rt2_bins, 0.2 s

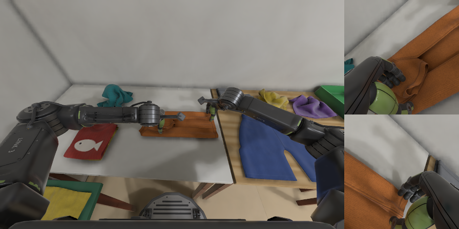R 527 -203 807, -6 0 -100, 100 -2 -6, 42, tips 15 18 124, 21 75 125, 4 76 125, -12 76 122, -28 77 109. L 446 54 816, -3 0 -100, -100 1 3, 42, tips 15 -18 124, 21 -75 125, 4 -75 125, -12 -75 122, -28 -78 109. Base. Camera 101 -1 1297, 66 0 -75, 0 -100 0

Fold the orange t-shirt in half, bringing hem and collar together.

0 117 127 129 128 142 128 143 128 128 128 128 128 128 128 128 128 128 128 128 128 128 128 119 128 127 128 143 128 143 128 128 128 128 128 128 128 128 128 128 128 128 128 128 128 128 128 128
